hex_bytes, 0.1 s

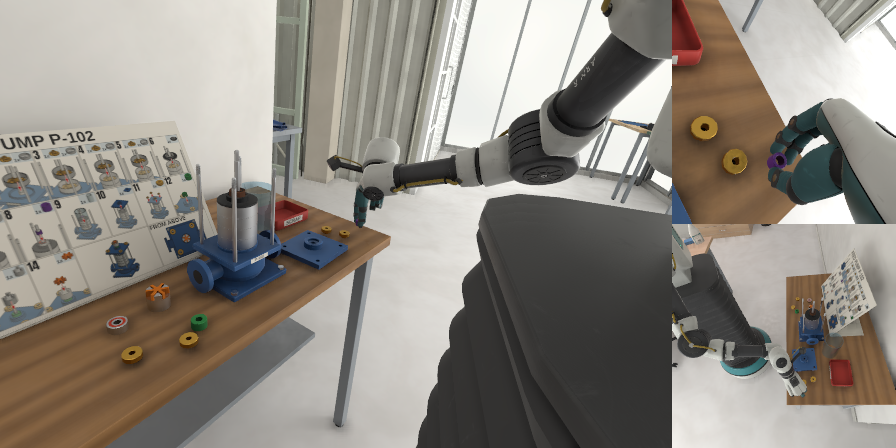R 104 388 883, 0 100 -1, 2 1 100, 10, tips 15 35 124, 24 61 126, 6 58 124, -10 43 57, -22 42 52. Base. Camera 435, 4 42 91, 99 -10 0

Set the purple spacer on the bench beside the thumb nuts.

7F680A865804800816FFF8018117F98017F37FB800800800800800800800800800800800800
